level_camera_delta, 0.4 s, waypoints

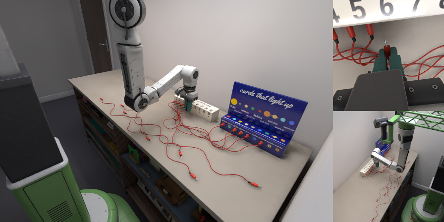R 134 511 922, 0 100 0, 70 0 -71, 10. Base. Camera 576, 0 50 87, 100 0 0

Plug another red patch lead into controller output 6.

R522518510500507499490 B500500500
